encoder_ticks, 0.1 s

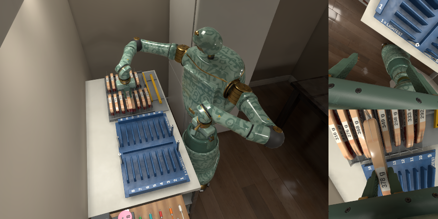R joints 106 52 -96 102 -119 111 -56, 472 -266 202, -1 0 -100, -94 34 1, 22. L joints 112 68 -90 131 145 -120 105, 344 275 245, 0 0 -100, 0 -100 0, 110. Torso joints 370. Base. Camera 863 689 1131, -40 -56 -72, -82 58 0
3248,2638,958,3214,693,3311,1414,22,3324,2819,1019,3540,3703,684,3243,110,370,0,0,2048

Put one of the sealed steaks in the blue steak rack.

3237,2530,964,3105,696,3302,1418,17,3323,2820,1019,3540,3702,684,3242,110,370,0,0,2048
